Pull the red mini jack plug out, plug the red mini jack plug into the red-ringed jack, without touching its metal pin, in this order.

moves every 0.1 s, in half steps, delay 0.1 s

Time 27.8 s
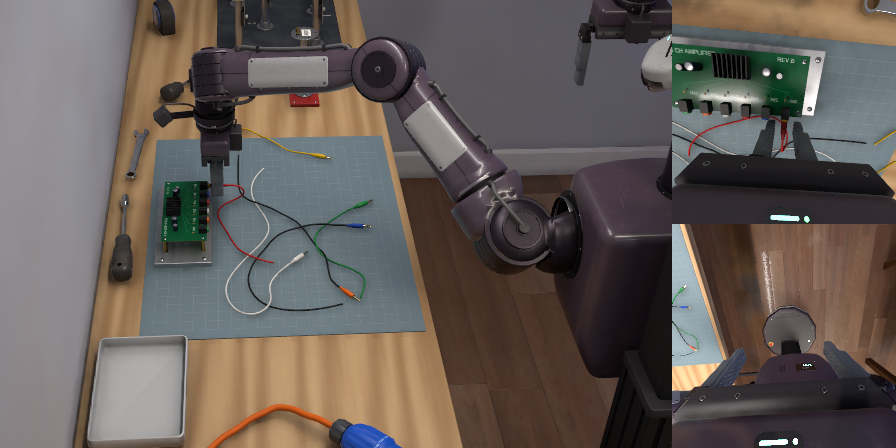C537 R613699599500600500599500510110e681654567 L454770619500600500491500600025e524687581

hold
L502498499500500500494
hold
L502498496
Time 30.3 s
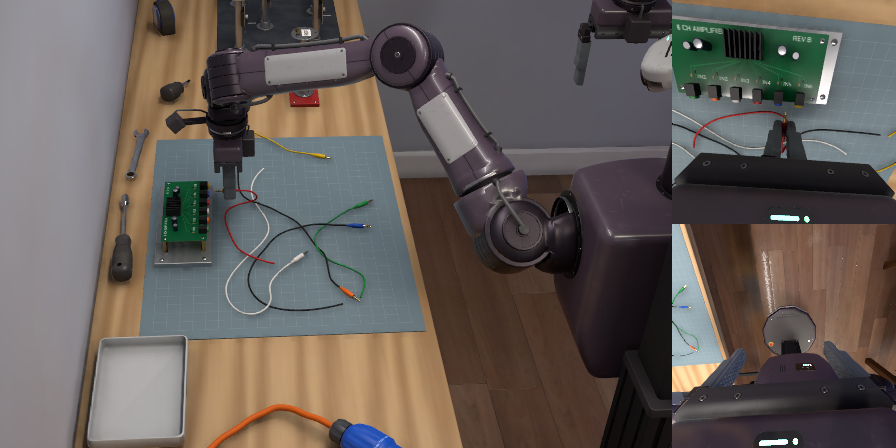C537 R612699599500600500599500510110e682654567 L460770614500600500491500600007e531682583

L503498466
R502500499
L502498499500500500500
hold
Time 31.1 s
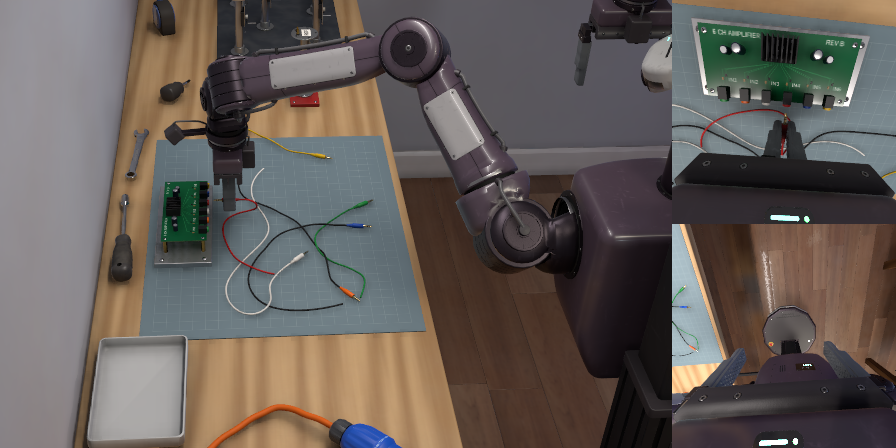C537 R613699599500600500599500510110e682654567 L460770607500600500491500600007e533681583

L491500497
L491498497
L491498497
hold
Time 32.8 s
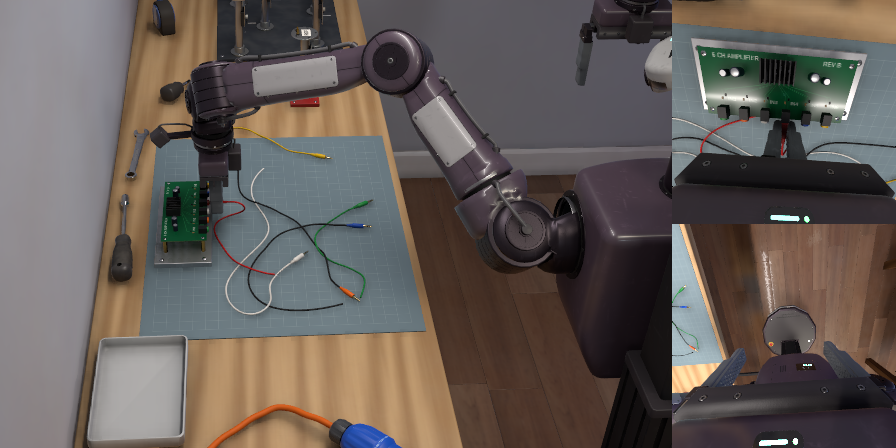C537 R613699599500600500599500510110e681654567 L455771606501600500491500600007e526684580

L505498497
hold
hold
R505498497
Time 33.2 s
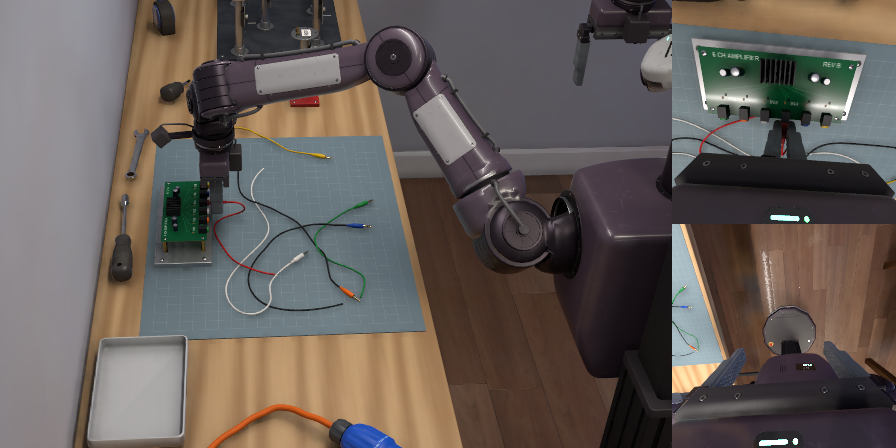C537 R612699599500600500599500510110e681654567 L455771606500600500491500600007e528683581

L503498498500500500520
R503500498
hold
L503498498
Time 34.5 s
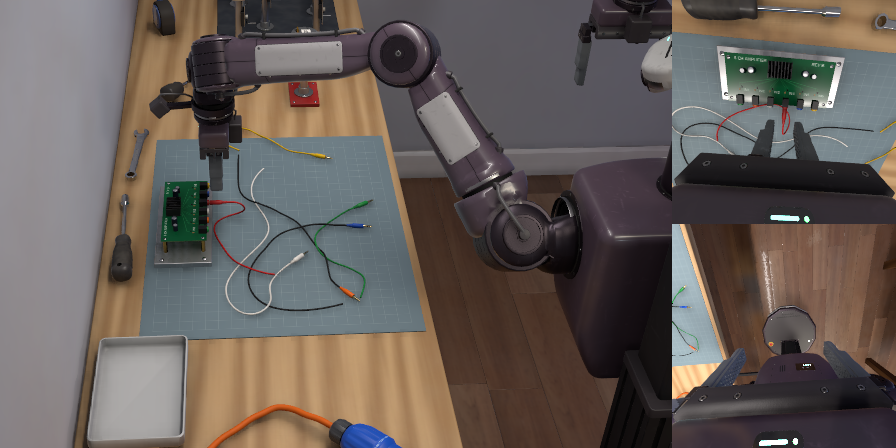C537 R613699599500600500599500510110e682654567 L455757606500600500491500600027e529678576

L502464499
hold
hold
hold
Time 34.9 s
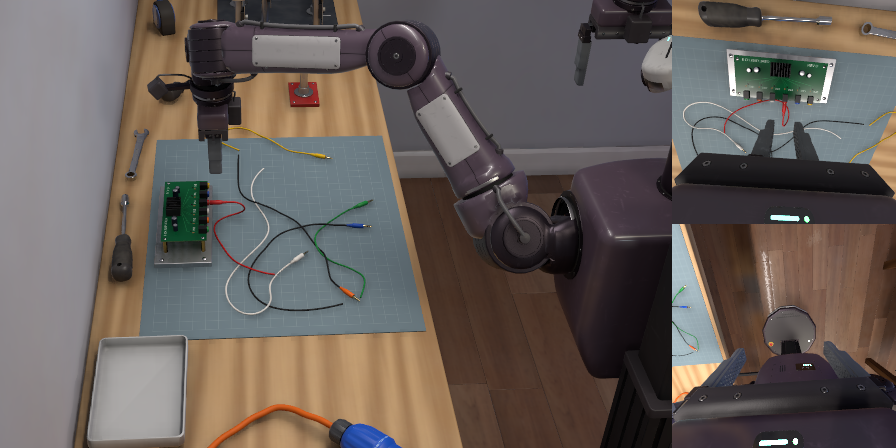C537 R612699599500600500599500510110e682654567 L455748606500600500491500600027e528675572

R503500498
hold
hold
hold
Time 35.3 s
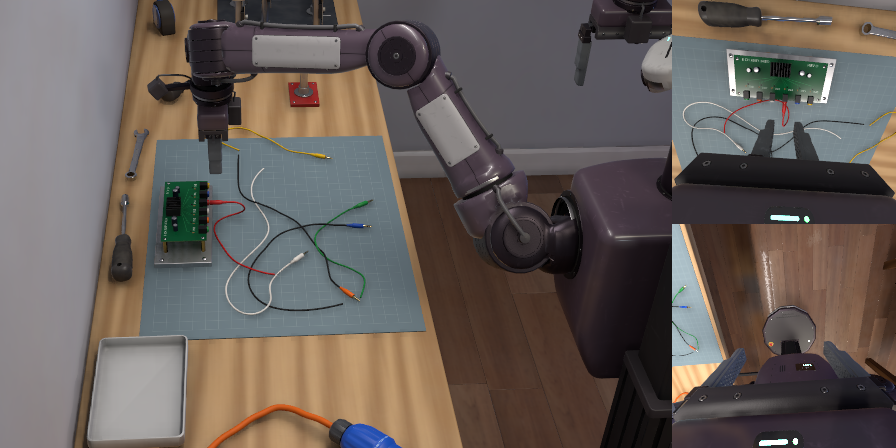C537 R613699599500600500599500510110e682654567 L455748606500600500491500600027e528675572

hold
hold
hold
hold
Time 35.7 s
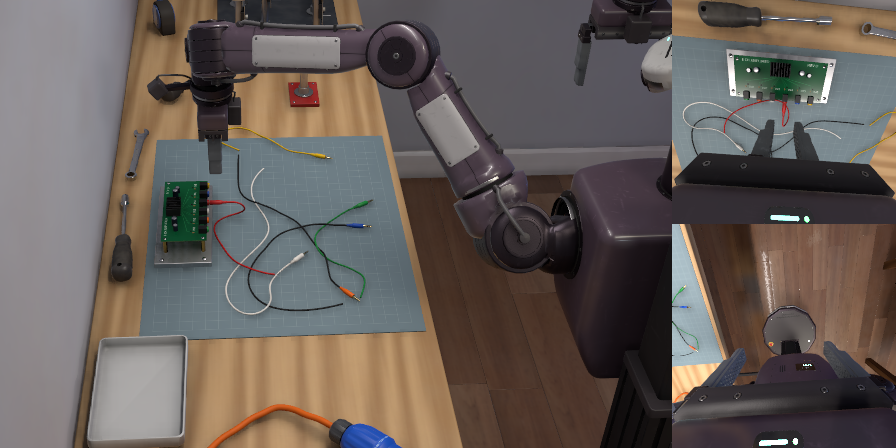C537 R613699599500600500599500510110e682654567 L455748606500600500491500600027e528675572

done
